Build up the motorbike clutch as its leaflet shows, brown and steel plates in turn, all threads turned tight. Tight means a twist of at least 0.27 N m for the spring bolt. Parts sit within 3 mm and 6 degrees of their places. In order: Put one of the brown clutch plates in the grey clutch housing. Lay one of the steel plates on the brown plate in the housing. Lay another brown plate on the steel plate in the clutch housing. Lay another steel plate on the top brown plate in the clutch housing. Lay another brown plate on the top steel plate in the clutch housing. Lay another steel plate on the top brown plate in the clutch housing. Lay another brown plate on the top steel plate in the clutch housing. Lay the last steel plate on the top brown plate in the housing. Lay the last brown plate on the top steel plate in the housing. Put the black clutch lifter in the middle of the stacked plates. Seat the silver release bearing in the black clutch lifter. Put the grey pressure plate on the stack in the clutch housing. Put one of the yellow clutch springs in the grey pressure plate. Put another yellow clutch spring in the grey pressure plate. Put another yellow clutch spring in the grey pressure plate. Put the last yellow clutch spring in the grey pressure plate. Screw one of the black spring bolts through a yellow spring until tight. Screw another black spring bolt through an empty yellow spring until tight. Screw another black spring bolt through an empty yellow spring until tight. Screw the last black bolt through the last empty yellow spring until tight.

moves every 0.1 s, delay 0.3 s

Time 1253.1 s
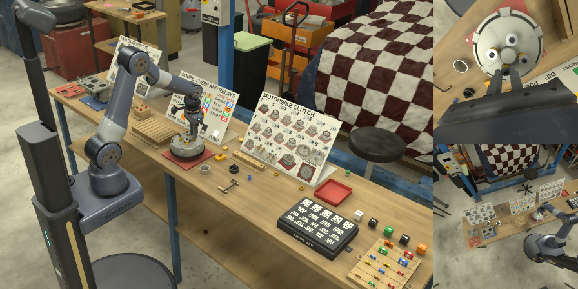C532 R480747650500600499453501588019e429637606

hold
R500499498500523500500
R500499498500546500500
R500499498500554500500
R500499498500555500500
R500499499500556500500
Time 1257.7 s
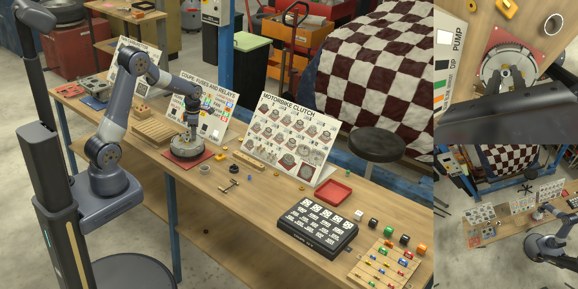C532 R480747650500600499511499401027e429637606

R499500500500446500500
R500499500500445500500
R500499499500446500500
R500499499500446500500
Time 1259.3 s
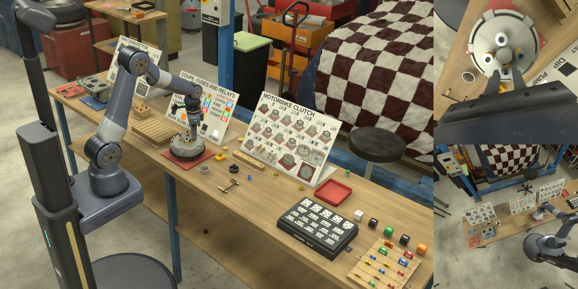C532 R480747650500600499473501596026e429637606

hold
R500500498500523500500
R500500498500546500500
R500500498500554500500
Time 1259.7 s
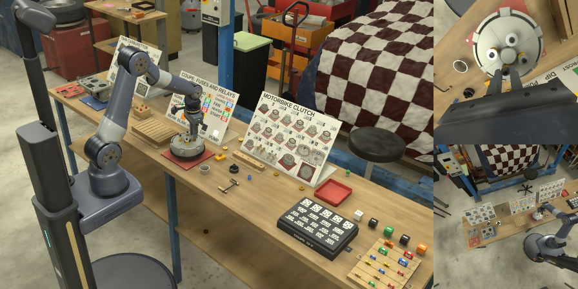C532 R480747651500600499454501589019e429637606

R500500498500555500500
R500500499500555500500
R500500499500555500500
R500500499500554500500
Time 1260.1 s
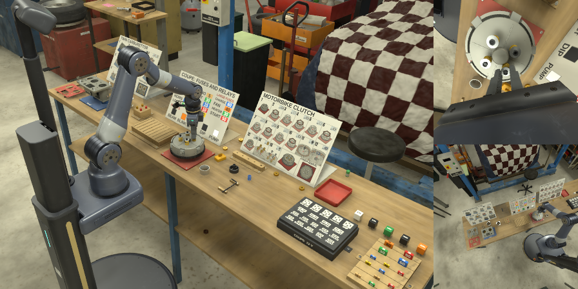C532 R480747650500600499516501599019e429637606

R500500499500554500500
R500500499500555500500
R500500499500555500500
R500500499500554500500
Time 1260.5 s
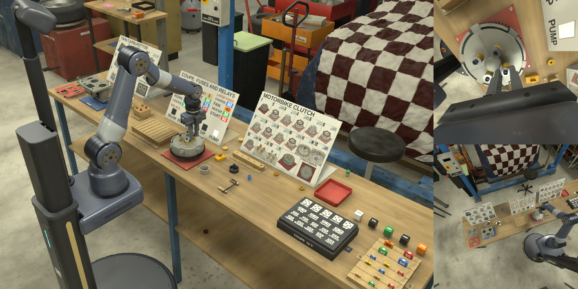C532 R480747650500600499584500554019e429637606

R501500500500554500500
R501500500500553500500
R501500499500554500500
R501500499500555500500
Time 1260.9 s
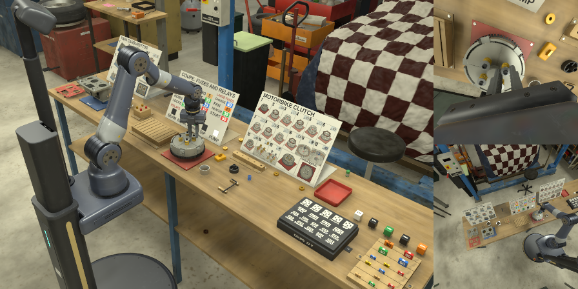C532 R479747650500600499597499474019e429636606

R501500499500554500500
R501500499500554500500
R501500499500555500500
R501500499500555499500
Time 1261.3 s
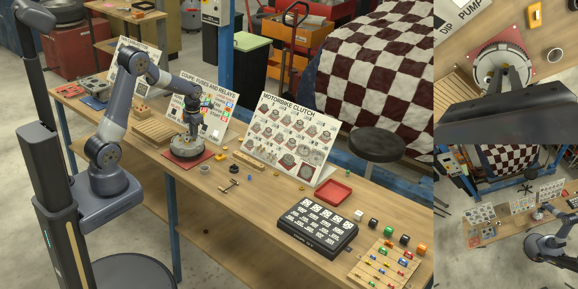C532 R479747650500600499547499412019e429637606

R501500499500554499500
R501500498500554500500
R501500498500555500500
R501500498500554499500
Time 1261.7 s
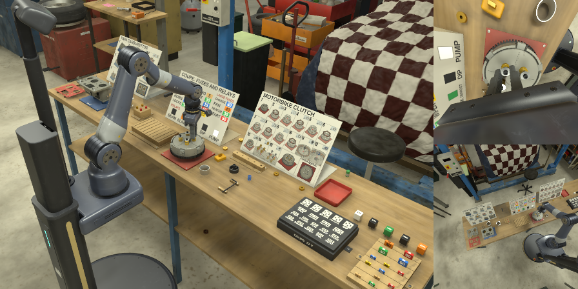C532 R479747650500600499467499406019e429637606

R501501498500554499500
R501501498500555500500
R501501498500555500500
R501501498500554499500
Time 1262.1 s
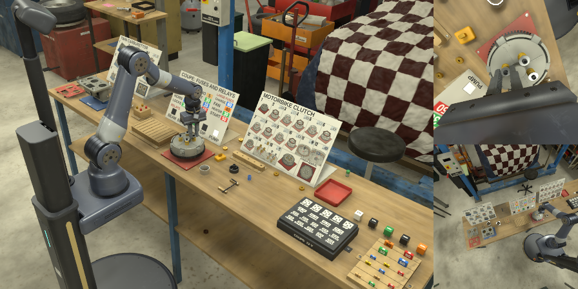C532 R480747650500600499408500460019e429637606

R501501498499550499510
R501501498499532500508
R500501499500509500500
R500499499500481499500
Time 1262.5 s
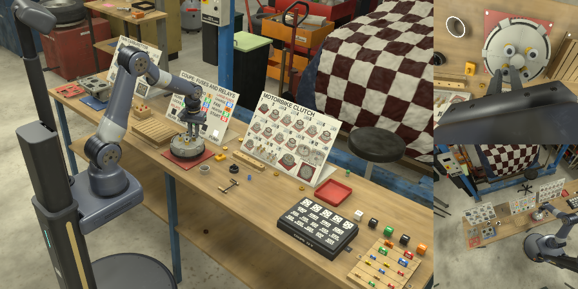C532 R480747650500600500409500540019e429637606

R499499499500458499500
R499499500500449500500
R500499500500448500500
R500500499500448500500
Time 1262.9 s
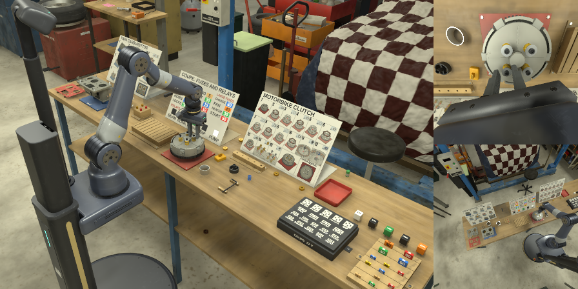C532 R480747650500600499407501538027e429637606

R500500499500447500500
R500500499500447500500
R499499499500447500500
R499499499500447500500
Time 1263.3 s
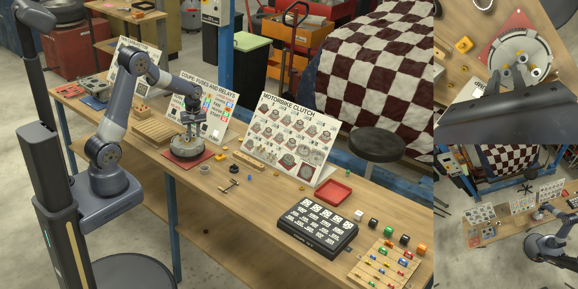C532 R480747650500600499405500470027e429637606

R500499499500448500500
R500500499500448500500
R500500499500448500500
R500500499500447500500
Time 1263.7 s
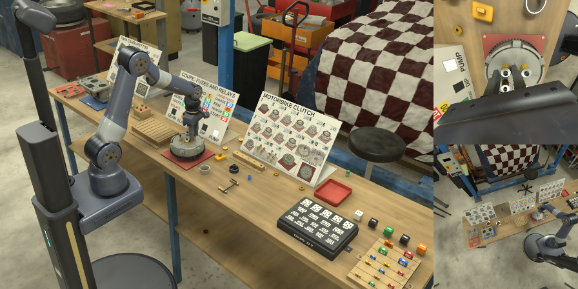C532 R480747650500600499466500406027e429637606

R500499499500447500500
R499499500500447500500
R499499500500448500500
R500500499500448500500
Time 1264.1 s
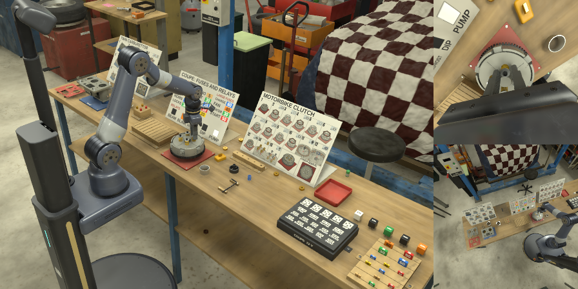C532 R480748650500600499543499410027e429637606

R500500499500447500500
R500499499500447500500
R500499499500447500500
R500500499500448499500
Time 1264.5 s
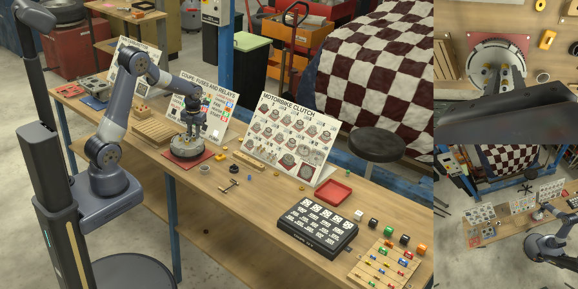C532 R480748650500600499595500468027e429637606

R500500500500452499473
R499499500500469500500
R499499499500487500500
hold
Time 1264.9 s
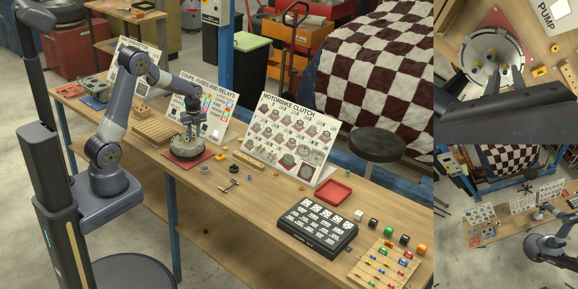C532 R480748650500600499593500537027e429637606

hold
hold
hold
R500499499500522500500
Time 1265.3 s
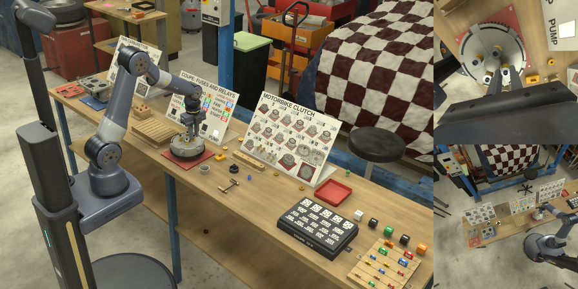C532 R480747650500600499578500562019e429637606

R500499499500543500500
R500499499500549500500
R500500499500550500500
R501500499500551500500
R501500499500550500500
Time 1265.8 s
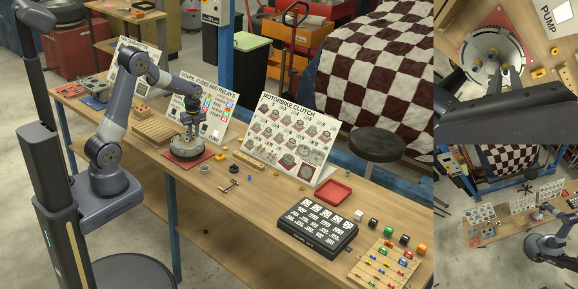C532 R480747650500600499594500534019e429637606

R501500499500550500500
R501500499500550499500
R501500499500550499500
R501500499500550500500
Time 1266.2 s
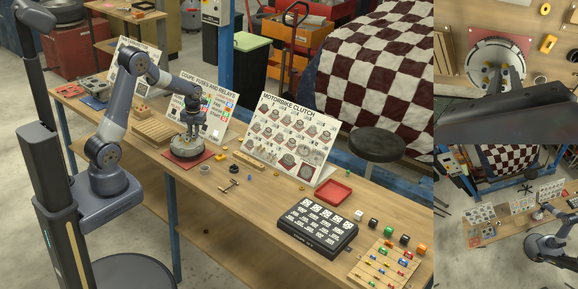C532 R479748650500600499591500459019e429637606

R501500499500550500500
R501500499500549499500
R502500499500540499500
R502500498500531500500
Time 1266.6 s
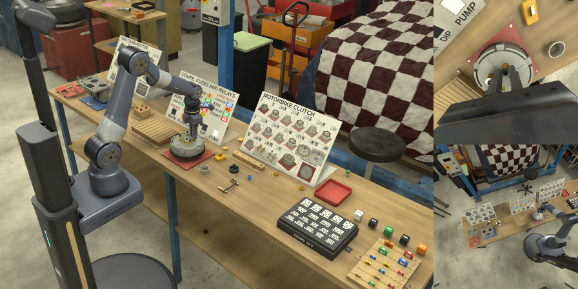C532 R479748650500600499537499407019e429637606

R502500498500527500500
R502500498500526499500
R502500498500525499500
R501500498500526499500
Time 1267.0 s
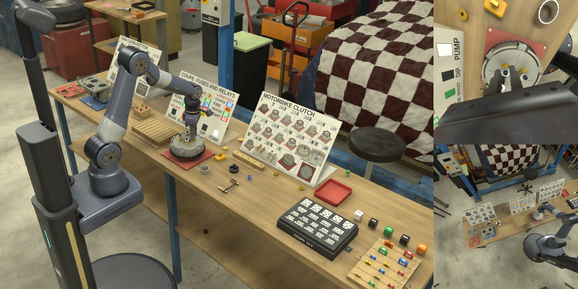C532 R479748650499600499476499403019e429637606

R501500498500526500500
R501500498500525500500
R501500498499519500500
R500500499500513500500
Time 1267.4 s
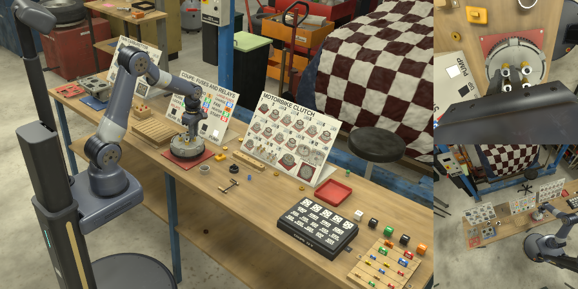C532 R480748650500600500441500420019e429637606

R500499499500510500500
R500499499500509500500
R500499500500509499500
R500499500500509499500
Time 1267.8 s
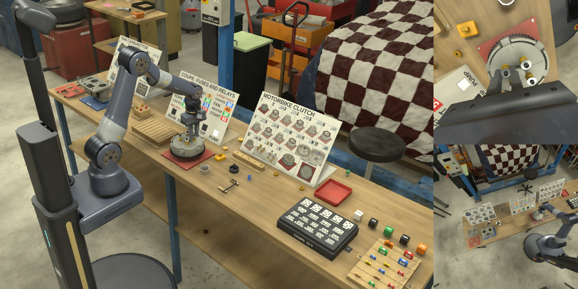C532 R480748650500600499420499440020e429637606

R500499500500509500500
R500499500501509500500
R500499499501509500500
R500499499500508500500
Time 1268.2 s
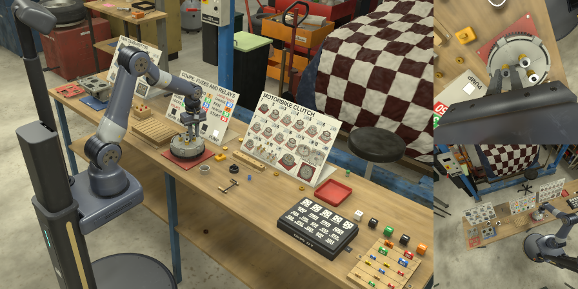C532 R480748650500600499413500451020e429637606

R500499500500508500500
R500499500500510500500
R500500500500517500500
R500500499500522500500
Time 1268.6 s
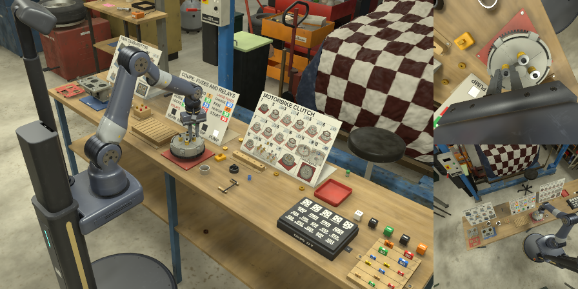C532 R480748650500600499407500463019e429637606

R501500499500515500500
R500500499500492500500
hold
hold
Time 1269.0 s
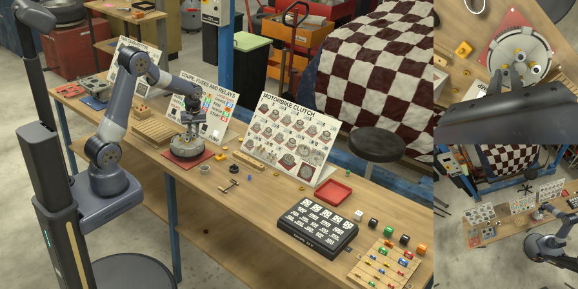C532 R480748650500600499401500485020e429637606

R500499499500499500500
hold
R500499500500506500500
R500499500500517500500
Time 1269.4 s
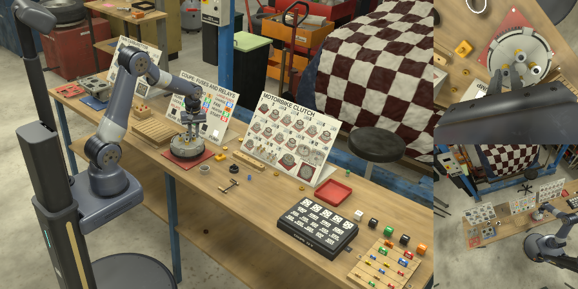C532 R480748650500600499402499478019e429637606

R500500499500525500500
R500500499500528499500
R500500499500528499500
R500499500500528500500
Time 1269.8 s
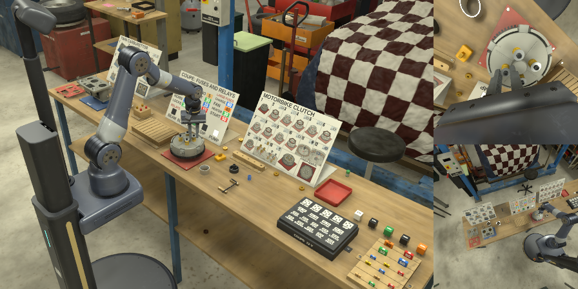C532 R480748650499600499400499494020e429637606

R500499499500522500510
R500499499500511500507
hold
R500500499
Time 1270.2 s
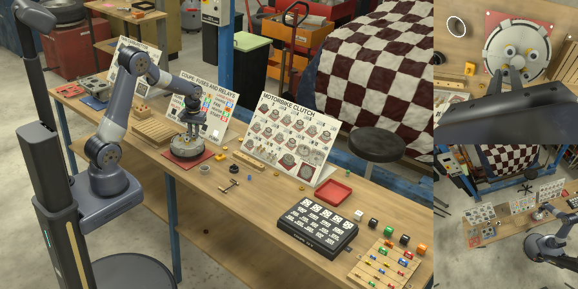C532 R480748650500600499406500534020e429637606

hold
hold
hold
hold
hold
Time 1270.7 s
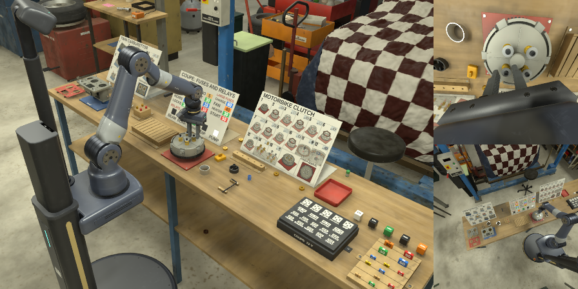C532 R480748650500600499408500539029e429637606

R499490499
R499479499500500500504
R496471496
R492467493501500500506
R488465489
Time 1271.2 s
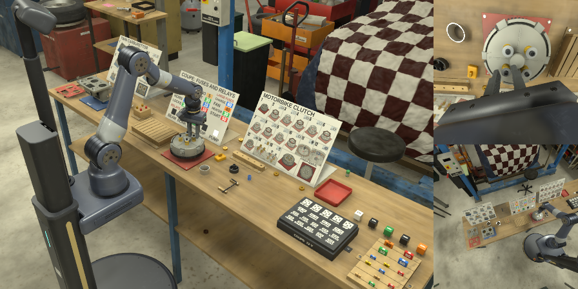C532 R480747650499600499408500539027e429636606

R486466486500500500504
R487471487
R490479490
R494489495
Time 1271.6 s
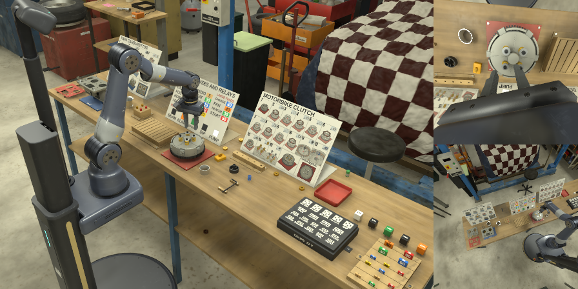C532 R476732648500600500408500539037e421631599

R498496498
hold
hold
hold
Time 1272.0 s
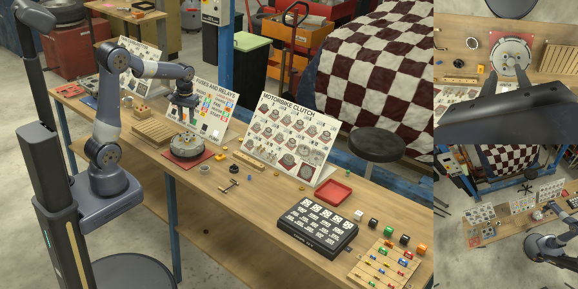C532 R472723643500600500408500539041e414628593

hold
hold
hold
hold
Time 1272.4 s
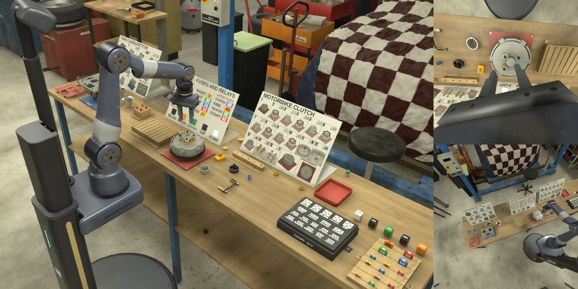C532 R472723643500600499408500539041e414628593

hold
hold
hold
hold
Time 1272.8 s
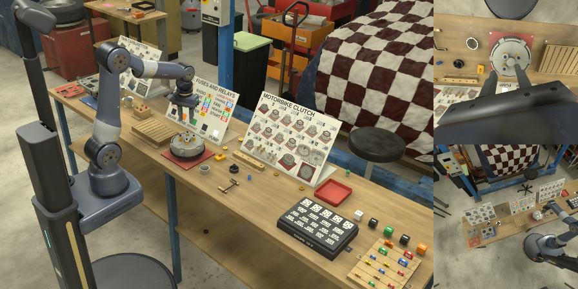C532 R472723643500600499408500539041e414628593

done
